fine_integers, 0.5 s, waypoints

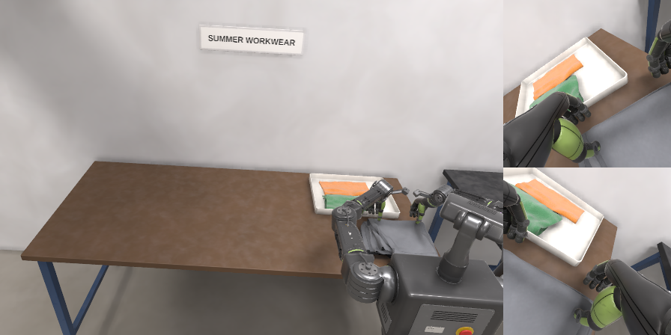R 658 -185 80, -10 12 -99, 99 1 -10, 45, tips 15 17 124, 21 77 125, 4 77 125, -12 77 121, -28 80 109. L 659 -9 81, -12 -13 -98, -99 -1 12, 45, tips 15 -17 125, 21 -77 126, 3 -77 126, -13 -77 122, -28 -80 109. Base. Camera -752 554 1154, 85 3 -52, 6 -100 5
65837,-18545,8017,-21051,-21155,-152,4499,1490,1685,12442,2114,7707,12539,383,7662,12521,-1245,7748,12139,-2767,7981,10937,65881,-948,8132,21141,-20794,145,4511,1488,-1700,12467,2079,-7706,12558,349,-7716,12556,-1268,-7710,12187,-2779,-7989,10939,0,0,0

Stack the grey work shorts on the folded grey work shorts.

65548,-18513,13439,-21501,-21765,-1470,6085,1493,813,12443,2118,8533,12541,379,8508,12525,-1248,8616,12141,-2779,8716,10942,65627,-917,13457,21654,-21459,1452,5999,1490,-940,12467,2085,-8401,12558,447,-8378,12558,-1270,-8555,12189,-2788,-8689,10942,-43,0,-2
